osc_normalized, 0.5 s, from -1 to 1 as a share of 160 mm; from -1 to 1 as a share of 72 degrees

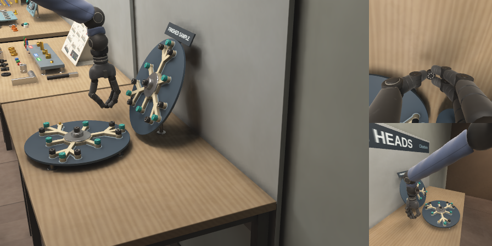R 430 -1006 80, 4 -3 -100, 89 -45 4, 8, tips 0 -18 176, 15 10 178, -15 13 178. Base. Camera -963 -2492 822, 73 56 -39, 60 -80 -2

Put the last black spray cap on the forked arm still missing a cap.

[-0.771, 0.121, 0.212, -0.003, -0.012, 0.097, 1.00, 0.000, 0.000, 0.000, 0.000, 0.000, 0.000, 0.000, 0.000, 0.000, 0.000, 0.000, 0.001]
